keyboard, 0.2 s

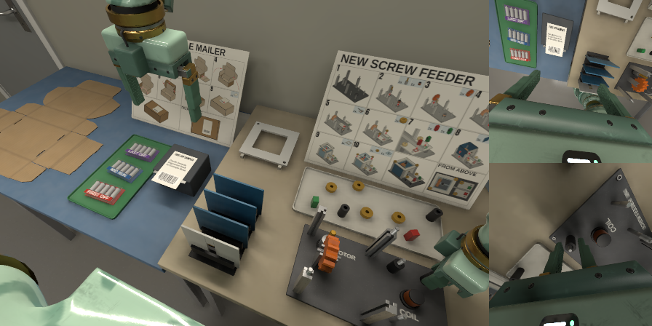R 369 490 129, 0 100 0, -79 0 -61, 29. L -138 250 344, 0 100 0, 92 0 -39, 110. Base. Camera 1384, 0 76 65, 100 0 0

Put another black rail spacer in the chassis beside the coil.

R> r22
